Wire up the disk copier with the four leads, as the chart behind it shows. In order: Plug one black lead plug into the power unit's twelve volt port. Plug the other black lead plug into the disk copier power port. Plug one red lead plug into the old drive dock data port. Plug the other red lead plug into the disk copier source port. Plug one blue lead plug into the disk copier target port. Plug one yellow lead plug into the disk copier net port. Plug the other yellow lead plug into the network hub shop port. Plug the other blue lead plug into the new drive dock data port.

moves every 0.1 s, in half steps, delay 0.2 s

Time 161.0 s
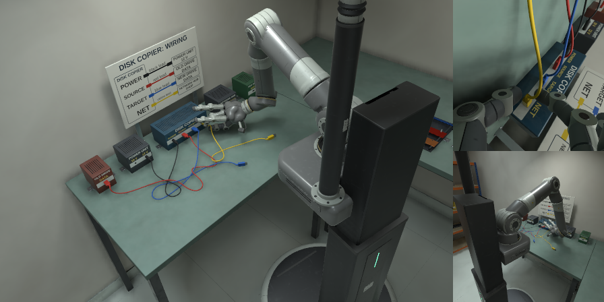C542 R460756583411546501458418461014t500480676i530623658m500517678r470623659e519633546

Rt500504500m500496500
Rt500504500m500496500
Rt500505500m500496500
Rt500499500m500496500
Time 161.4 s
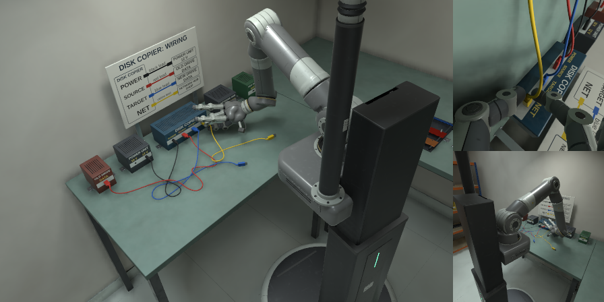C542 R460756584411546500458418461005t500484676i530625657m500513678r470623659e519633546

Rt500499500m500495500
Rm500494500
R500500500m500494500
Rm500493499
Rt500503499m500496498
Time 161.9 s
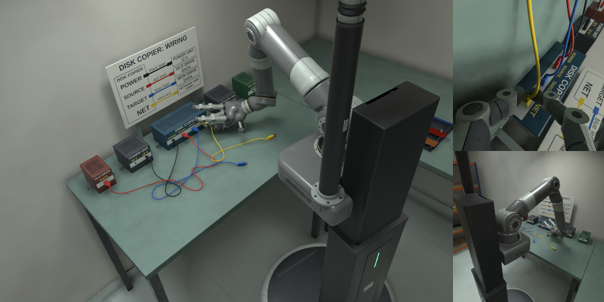C542 R460756583411546500458418461003t500483676i530625657m500510679r470623659e519633546

Rt500506498i500498501m500492496r500500499
Rt500509497i500494505m500488494r500496503
Rt500510496i500491507m500486493r500493506
Ri500493506m500486494r500493505
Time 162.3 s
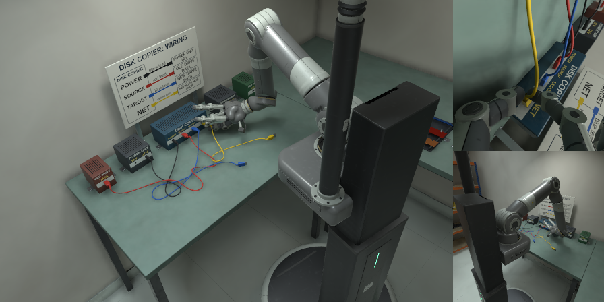C542 R460756583411546500458418461002t500483676i530622660m500508679r470621660e519633546

Rt500510496i500495504r500495504
Ri500497502m500486494r500495503
Rr500494504
Ri500498501
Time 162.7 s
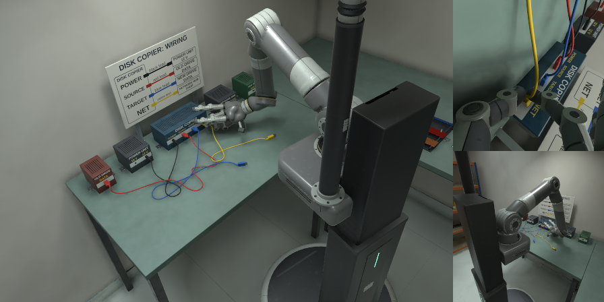C542 R460756583411546500458418461000t500484676i530611668m500508678r470612668e519633546

Rr500494503
R497500503r500496502
R492500506r500496502
R489500509r500495502
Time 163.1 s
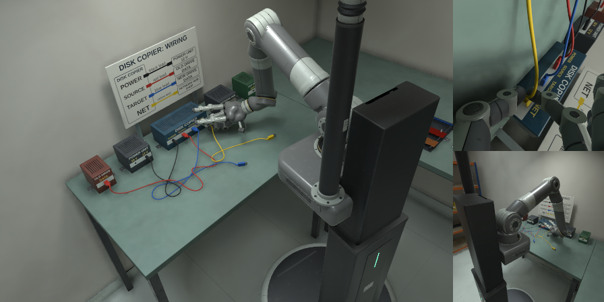C542 R460756583411546500458418461000t500484676i530604673m500508678r470604672e519633546

R487500513
R486500516r500495502
R483500518r500496502
R485502514
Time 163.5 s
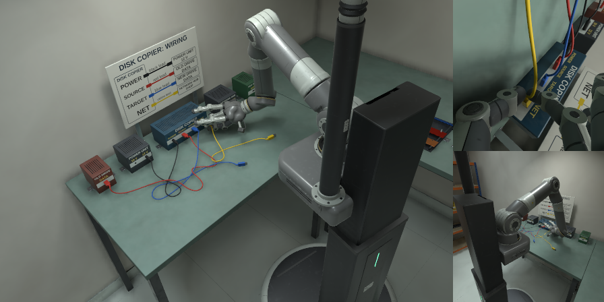C542 R459756584411546500458418461000t500484676i530603673m500507678r470598675e519634546

R485500518
hold
hold
R493500508i500506496
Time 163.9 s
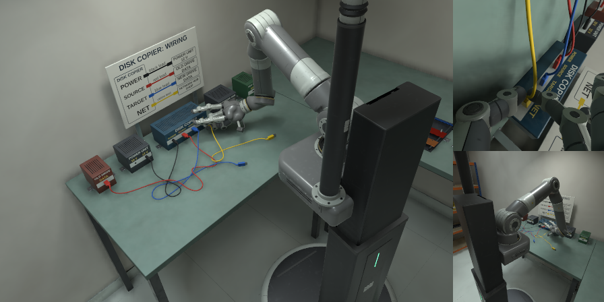C542 R458756584411546499458418461000t500484676i530603673m500508678r470595676e519634546

R501500498500502500500t500505498m500492497r500507496
R501500498t500498499i500512491m500504499r500517491
R502500501t500494500i500519486m500511500r500522486
R504498501t500493500m500512500
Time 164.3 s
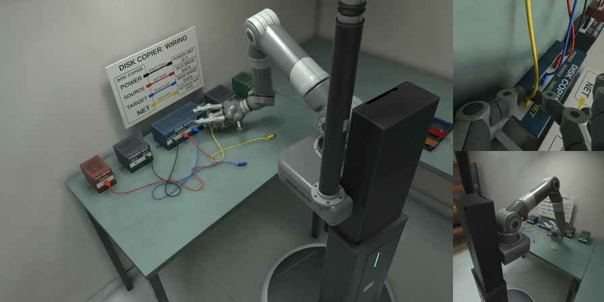C542 R459756584411546500458418461002t500484676i530606672m500509678r470603673e519633546

R509492503m500510501r500514489
R520484509i500508493m500504500
R530476512501500498500e508480494
R535458501503508492500i500503497
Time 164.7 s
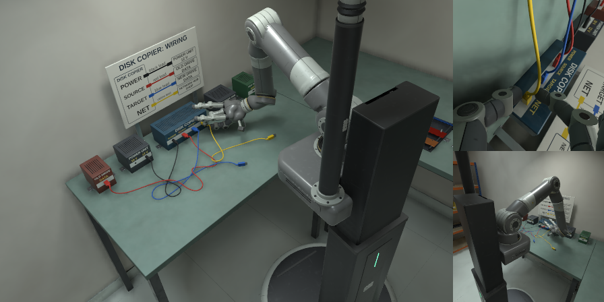C542 R461755585411546500458418461020t500477676i530622659m500521678r470623659e521632547

R538442488504520487500
R541436480506532477500
R542438476505540468500
R541446474500544464500
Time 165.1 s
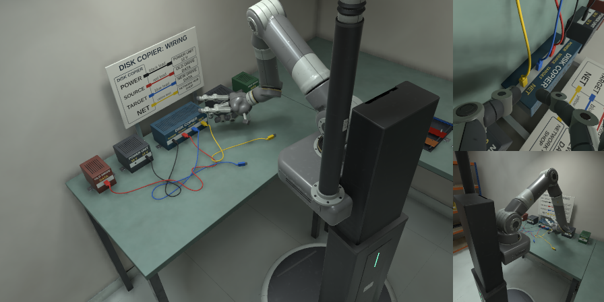C542 R470744584417554514444424466021t500477676i530625657m500521678r470624657e521616535

R539456473495546465500
R537468477493546466500
R535476478492546468500
R535480478489548469500
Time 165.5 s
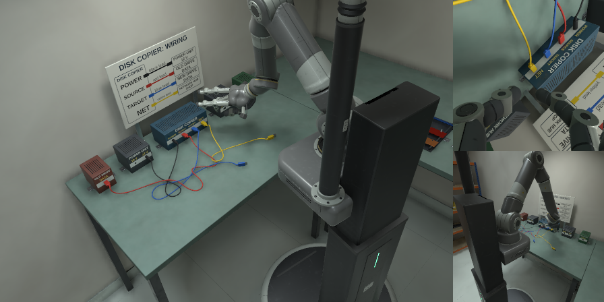C542 R479734579442573536420441490021t500477676i530625656m500521678r470624657e524596509

R538486475488550468500
R540492476487550470500
R542500476487552470500
R544508475487554470500
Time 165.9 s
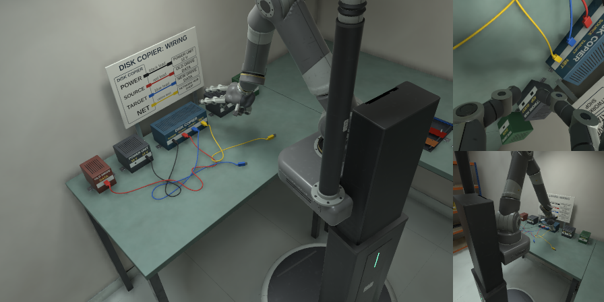C542 R488731575474586544412460526021t500477676i530625656m500521678r470624657e528589495

R547514474487554470500
R552522471487554470500
R556532471489556471500
R556540472493554472500e442540514
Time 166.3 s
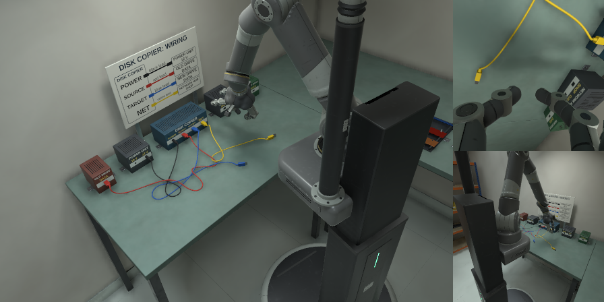C542 R500734569510592538424482563021t500477676i530625656m500521678r470624657e523591492

R553546474495548477500e443546519
R547548480498536482500
R539546486501522490500
R522528493
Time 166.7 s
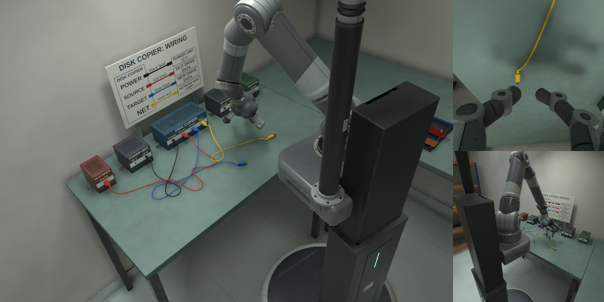C542 R512744563537589526449496586021t500477676i530625656m500521678r470624657e511600495

R507510498501502498500
hold
hold
hold
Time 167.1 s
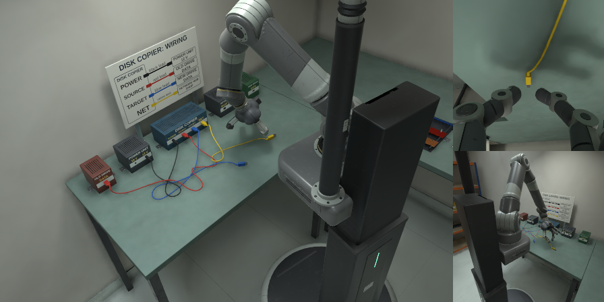C542 R515747562540588525453496588021t500477676i530625656m500521678r470624657e508603496

hold
R509522505506496489500
R518546510514494477500
R520556511518494472500
R520554511517494474500
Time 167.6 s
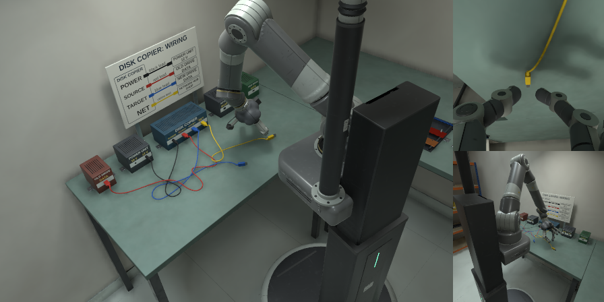C542 R517750563544585529451496587021t500477676i530625656m500521678r470624657e500610494

R518540510510496484500
R515528507
R507518504
R502512501
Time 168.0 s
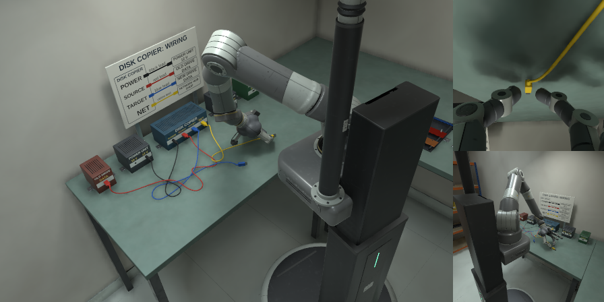C542 R520760566555575537448496585021t500477676i530625656m500521678r470624657e488624490

hold
hold
Rt500503500m500496500
hold
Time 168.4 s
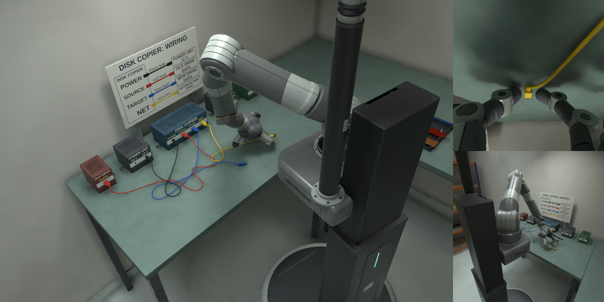C542 R521762566555574537448496585020t500477675i530625656m500521678r470624657e488625490

Rt500504500m500496500
Rt500504500m500495500
Rt500504500
Rt500504500m500495500
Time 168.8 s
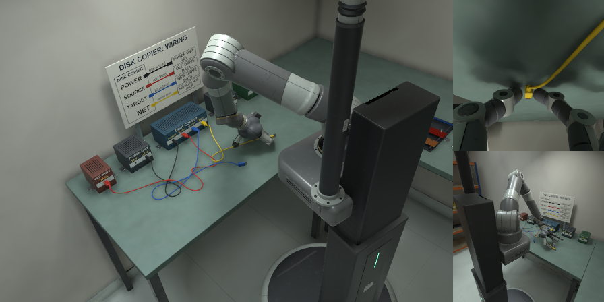C542 R521762566555574537448496585013t500480675i530625656m500516678r470624657e488625490

Rt500504500m500499500
Rt500502499i500499501m500496498
Rt500506497i500494506m500489495r500494505
Rt500511496i500493506m500482492r500493506
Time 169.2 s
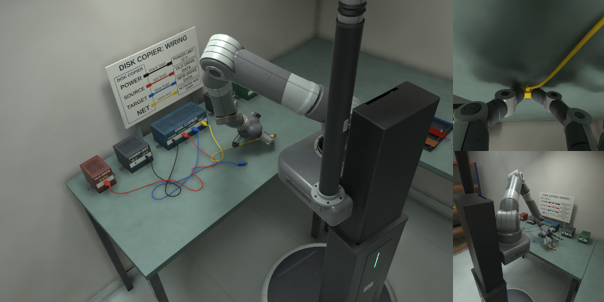C542 R521762566555574537448496585009t500482676i530625657m500514678r470624657e488625490

Rt500511495i500493506m500482492r500492506
Rt500511496i500492506r500492506
Ri500492506r500492506
Ri500492506r500492505
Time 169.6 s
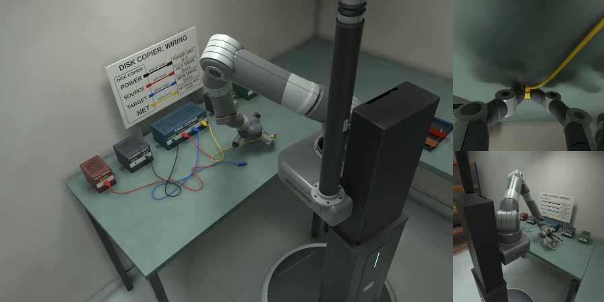C542 R521762566555575537448496585006t500482675i530617664m500512677r470615664e488625490

Ri500492505r500492505
R502498501i500492505r500492505
R503480499i500492505r500492505
R503456499i500492505r500492504
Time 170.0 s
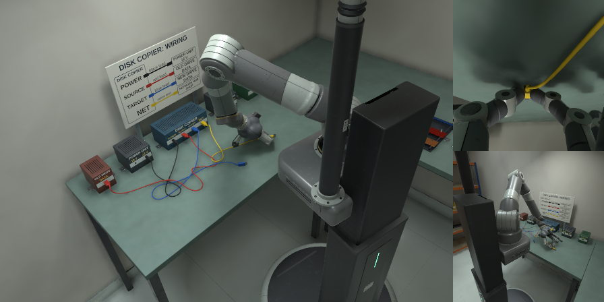C542 R521762566555575538448495585006t500483675i530611668m500512677r470605671e488625490

R499440504499500504500t500509497i500492505m500486494r500493503
R494436511499498510500t500505498i500493504m500491497r500494502
R487430525499494523500m500492497r500496502e566420499
R478426541498488537500t500504499m500493498r500499501e590406509
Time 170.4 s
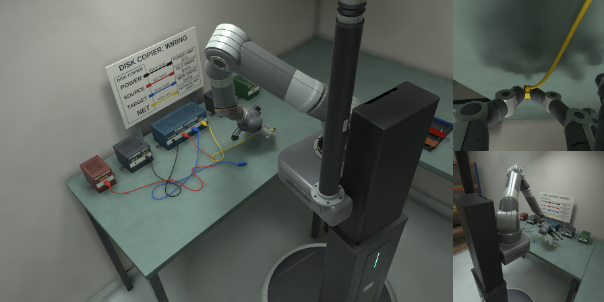C542 R520750567551577538447494585007t500482675i530601674m500512677r470596675e495614488

R470436551500484549500t500506498m500491496e602410522
R468454557505482554500t500507497i500499500m500489495e599428531
R468470557509482554500t500508497m500487495
R470482551514480553500t500510497i500498500m500485494
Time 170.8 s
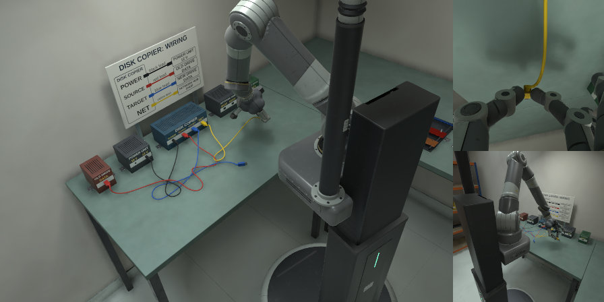C542 R513737577519589542443475578007t500482675i530599675m500513678r470595676e516596493

R473490544514478553500t500511496i500497501m500484493
R476494538511478550500i500497501m500483492e548494565
R479500537510476546500e534508573
R478506533508474545500e527522583
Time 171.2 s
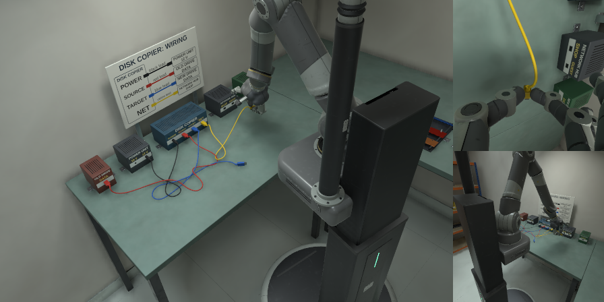C542 R506734588478584550447447566006t500483675i530596676m500512678r470595676e528591503

R480510529508474545500e523536594
R482514530506472544500
R482518530504468544500
R482524530504462546500
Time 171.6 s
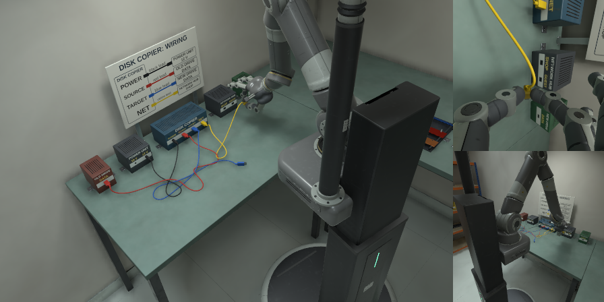C542 R501735595444568547455427552006t500483675i530595676m500512678r470595676e533598522

R482532528504458546500
R483538526502456545500
R482542523500454542500
R482546521502454539500
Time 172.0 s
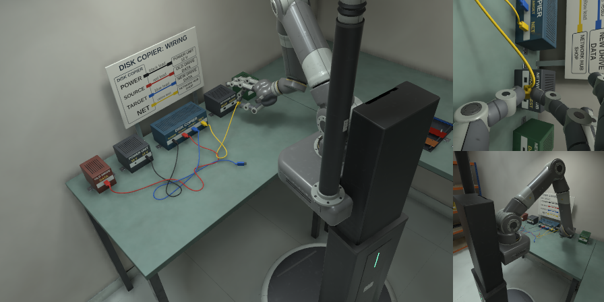C542 R496740601415544527467414538006t500483675i530595676m500512678r470595676e543617548

R482548521504458533500e544632576
R480544521502468524500e526614553
R479538518503478516500
R484524516501490509500t500507497i500499501m500489495r500499500
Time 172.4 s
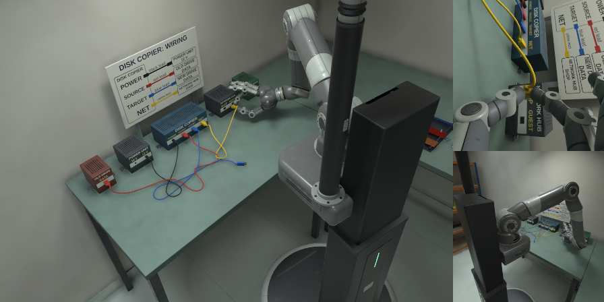C542 R491749605403523500478407528006t500483675i530595676m500512678r470595676e552643565

R488512511t500506497m500490496
R494502506500500500500t500504498m500493497
hold
Ri500501499r500501500
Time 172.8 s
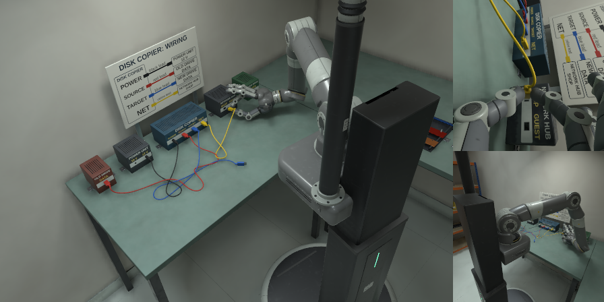C542 R488752608402519495481406527007t500482675i530594677m500513678r470594676e553651567

hold
hold
R497502503
R493504508498498499500
R490504509498496499500i500501500m500493498r500501499
